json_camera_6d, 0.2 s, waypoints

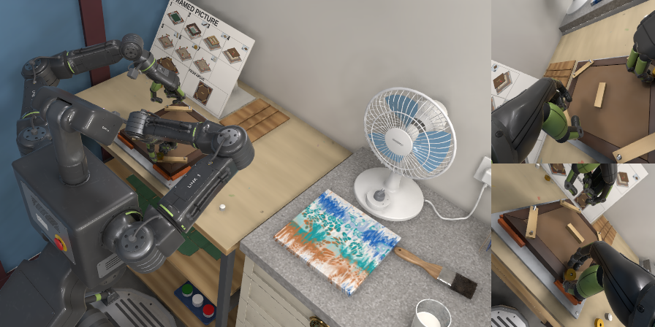R -266 -30 1611, -8 72 69, 46 -59 66, 29, tips 15 25 124, 24 69 125, 6 69 125, -9 41 63, -22 39 58. L -254 -194 1706, -8 71 70, -100 -8 -4, 17, tips 16 -24 107, 17 -70 108, 6 -43 74, -10 -40 66, -21 -39 60. Base. Camera 1191, 8 -71 -70
{"right": {"position": [-0.266, -0.030, 1.611], "rotation": [-0.885, -0.372, 0.281, 0.459, -0.591, 0.663], "gripper": 0.029, "thumb": [0.015, 0.025, 0.124], "index": [0.024, 0.069, 0.125], "middle": [0.006, 0.069, 0.125], "ring": [-0.009, 0.041, 0.063], "little": [-0.022, 0.039, 0.058]}, "left": {"position": [-0.254, -0.194, 1.706], "rotation": [-0.026, 0.699, -0.715, -0.996, -0.076, -0.037], "gripper": 0.017, "thumb": [0.016, -0.024, 0.107], "index": [0.017, -0.070, 0.108], "middle": [0.006, -0.043, 0.074], "ring": [-0.010, -0.040, 0.066], "little": [-0.021, -0.039, 0.060]}, "base": [0.000, 0.000, 0.000]}

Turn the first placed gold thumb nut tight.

{"right": {"position": [-0.265, -0.029, 1.610], "rotation": [-0.996, -0.091, -0.017, 0.051, -0.692, 0.720], "gripper": 0.028, "thumb": [0.015, 0.025, 0.124], "index": [0.023, 0.069, 0.125], "middle": [0.007, 0.068, 0.125], "ring": [-0.010, 0.041, 0.065], "little": [-0.021, 0.040, 0.059]}, "left": {"position": [-0.254, -0.194, 1.706], "rotation": [-0.027, 0.699, -0.714, -0.996, -0.077, -0.038], "gripper": 0.018, "thumb": [0.016, -0.024, 0.107], "index": [0.017, -0.070, 0.107], "middle": [0.006, -0.044, 0.074], "ring": [-0.010, -0.040, 0.066], "little": [-0.021, -0.039, 0.060]}, "base": [0.000, 0.000, 0.000]}
